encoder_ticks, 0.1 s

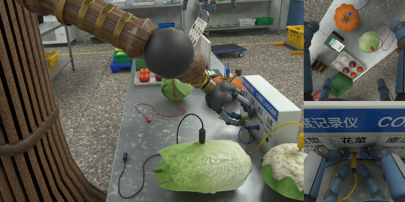R joints 20 67 -114 94 12 -70 -125, 763 42 74, 74 4 -67, -44 -73 -52, 38, tips 0 -27 177, 29 1 178, -1 30 179, -30 0 179. L joints 63 97 -80 102 99 -98 130, 665 385 456, 0 0 -100, 0 -100 0, 195, tips 0 110 179, 110 0 179, 0 -110 179, -110 0 179. Torso joints 443. Camera 479 -912 571, -7 91 -41, 100 5 -5
2277,2807,748,3118,2184,1252,622,38,0,-27,177,29,1,178,-1,30,179,-30,0,179,2760,3149,1133,3205,3169,935,3530,195,0,110,179,110,0,179,0,-110,179,-110,0,179,443

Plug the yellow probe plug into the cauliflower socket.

2275,2760,690,3105,1962,1211,728,41,0,-30,179,29,-1,179,0,27,178,-27,0,178,2760,3148,1132,3204,3169,935,3530,195,0,110,179,110,0,179,0,-110,179,-110,0,179,443
